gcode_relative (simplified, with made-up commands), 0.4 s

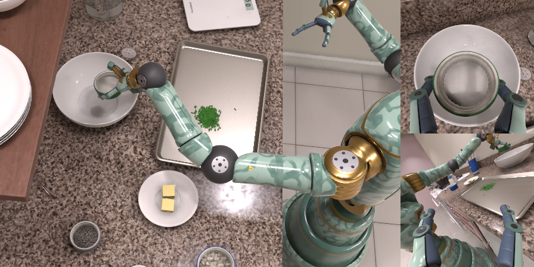R 382 -101 128, -18 98 -9, 91 13 -39, 83, tips 0 -50 96, 0 49 97. L 586 416 130, 63 29 -72, 41 -91 -1, 61, tips 0 36 96, 0 -36 97. Camera -59 804 1337, 30 -35 -89, -64 -76 9

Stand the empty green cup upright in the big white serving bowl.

T2 G91 G1 X9.8 Y3.8 Z-25.4 A-0.2 B-0.3 C0.0 S46.3
